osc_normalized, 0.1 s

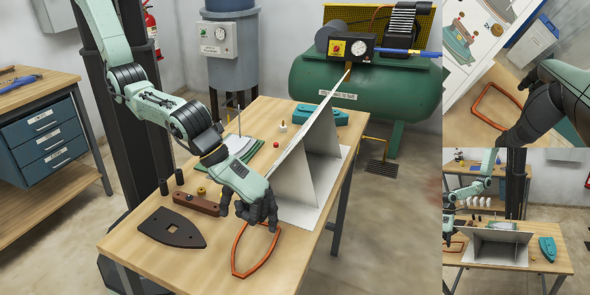R 582 400 893, 6 -5 -100, 50 87 -1, 70, tips 20 -4 149, 20 116 150, 8 52 90, -13 48 80. Base. Camera 1120 352 1433, -84 0 -54, 5 100 -7

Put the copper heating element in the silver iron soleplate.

[0.024, 0.014, -0.063, 0.000, 0.000, 0.000, -0.21, 0.000, 0.000, 0.000, 0.000, 0.000, 0.000, 0.000, 0.000, 0.000, 0.000, 0.000, 0.000, 0.000, 0.000, 0.000]
